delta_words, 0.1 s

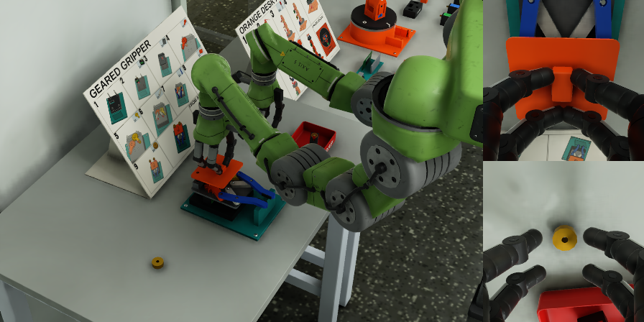R 50 1236 1494, 0 100 0, 56 0 83, 34, tips 18 -25 146, 18 25 147, -18 25 147, -18 -25 146. L -65 1171 1285, 1 100 0, -50 0 -87, 12, tips 18 12 146, 18 -15 146, -18 -5 143, -18 5 143. Base. Camera 2130, 0 67 74, 100 0 0

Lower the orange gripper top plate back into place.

R right 0 open 1t500500500i500500500m500500500r500499501 L near 1 tipaway 0 close 12t500479489i500531484m500522487r500478487
